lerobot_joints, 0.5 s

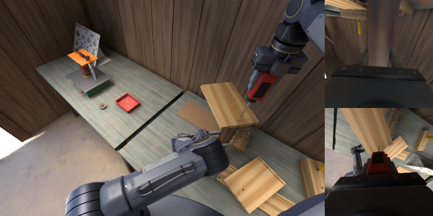R joints -16 20 0 66 -19 99 13, 473 -212 516, 0 0 -100, 0 -100 0, 42. L joints -55 99 -46 93 -17 -95 -147, 482 -199 164, 34 -94 0, 94 34 1, 60. Torso joints 590. Base. Head 12 49. Camera 49 15 840, 64 14 -76, 21 -98 0
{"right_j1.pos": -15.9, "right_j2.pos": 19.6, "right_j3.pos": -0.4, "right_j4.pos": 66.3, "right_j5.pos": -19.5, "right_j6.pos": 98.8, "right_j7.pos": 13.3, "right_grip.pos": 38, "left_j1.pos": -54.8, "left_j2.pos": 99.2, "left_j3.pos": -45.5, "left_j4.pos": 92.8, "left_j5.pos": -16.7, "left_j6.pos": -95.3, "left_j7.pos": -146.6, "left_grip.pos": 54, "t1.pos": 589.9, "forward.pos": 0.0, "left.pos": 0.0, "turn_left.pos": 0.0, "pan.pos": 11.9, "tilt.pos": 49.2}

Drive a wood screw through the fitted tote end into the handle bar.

{"right_j1.pos": -14.9, "right_j2.pos": 19.4, "right_j3.pos": -0.7, "right_j4.pos": 71.5, "right_j5.pos": -19.3, "right_j6.pos": 93.8, "right_j7.pos": 13.7, "right_grip.pos": 29, "left_j1.pos": -54.8, "left_j2.pos": 99.6, "left_j3.pos": -45.6, "left_j4.pos": 92.5, "left_j5.pos": -16.4, "left_j6.pos": -95.1, "left_j7.pos": -147.2, "left_grip.pos": 45, "t1.pos": 589.6, "forward.pos": 0.2, "left.pos": 0.1, "turn_left.pos": 0.0, "pan.pos": 11.9, "tilt.pos": 49.2}
